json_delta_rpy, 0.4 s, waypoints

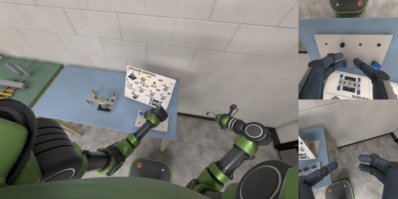R 443 -330 331, 59 -13 -80, -20 -98 1, 44, tips 0 -31 129, 12 30 131, -12 30 131. L 445 51 97, 16 -9 -98, 11 99 -7, 24, tips 0 21 145, 12 -20 147, -12 -20 146. Base. Camera 100 11 969, 51 9 -85, 18 -98 0

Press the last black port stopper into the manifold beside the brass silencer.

{"right": {"position": {"x": 0.0, "y": -0.3, "z": -0.1}, "thumb": {"thumb_x": 0.0, "thumb_y": 0.2, "thumb_z": 0.0}, "index": {"index_x": 0.0, "index_y": 0.1, "index_z": -0.1}, "middle": {"middle_x": 0.0, "middle_y": 0.1, "middle_z": -0.1}}, "left": {"position": {"x": -10.7, "y": -24.8, "z": -20.6}, "rotation": {"roll": 2.3, "pitch": 9.0, "yaw": -4.6}, "thumb": {"thumb_x": 0.0, "thumb_y": 0.1, "thumb_z": 0.0}, "index": {"index_x": 0.0, "index_y": -0.1, "index_z": 0.0}, "middle": {"middle_x": 0.0, "middle_y": -0.1, "middle_z": -0.1}}, "base": {"forward": -0.1, "left": 0.0, "turn_left": 0.0}}
